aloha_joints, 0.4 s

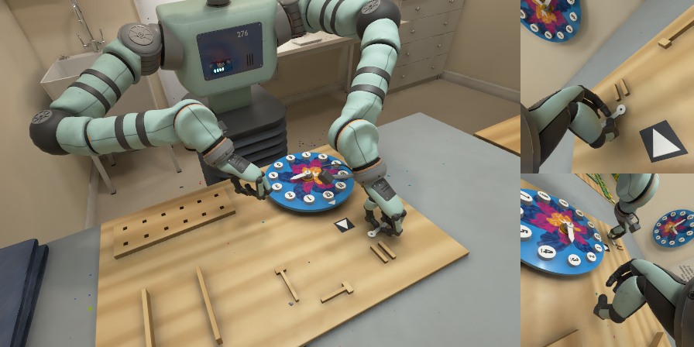R joints 61 60 -55 118 75 -71 52, 491 -119 68, -1 0 -100, 77 64 0, 9, tips 14 24 91, 15 55 92, 5 37 62. L joints 101 30 -111 69 80 -61 113, 658 90 15, 1 0 -100, -96 -27 -1, 0, tips 15 -29 90, 16 -46 92, 5 -37 57. Torso joints 203. Base. Camera 915 -239 480, -74 25 -62, 40 91 -10
[1.765, 0.523, -1.931, 1.210, 1.400, -1.072, 1.967, 0.00, 0.015, -0.029, 0.090, 0.016, -0.046, 0.092, 0.005, -0.037, 0.057, 1.069, 1.041, -0.962, 2.062, 1.317, -1.232, 0.912, 0.11, 0.014, 0.024, 0.091, 0.015, 0.055, 0.092, 0.005, 0.037, 0.062, 0.203, 0.000, 0.000, 0.000]

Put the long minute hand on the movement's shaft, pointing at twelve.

[1.855, 0.643, -1.899, 1.379, 1.431, -1.059, 1.845, 0.00, 0.015, -0.033, 0.089, 0.017, -0.042, 0.090, 0.005, -0.037, 0.055, 1.064, 1.037, -0.964, 2.058, 1.312, -1.229, 0.910, 0.11, 0.014, 0.024, 0.091, 0.014, 0.055, 0.091, 0.006, 0.037, 0.062, 0.205, 0.000, 0.000, 0.000]
